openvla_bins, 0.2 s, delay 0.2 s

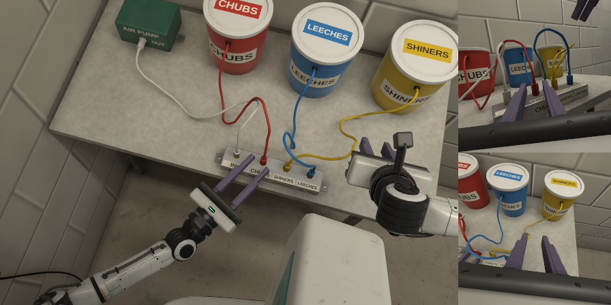R 290 -11 880, 16 -36 92, 97 24 -7, 32. L 68 32 1063, 70 -70 14, 71 65 -26, 36. Base. Camera 1065, 0 -35 -94

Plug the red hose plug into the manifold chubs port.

128 128 128 128 128 128 64 120 130 104 128 128 128 72 128 128 128
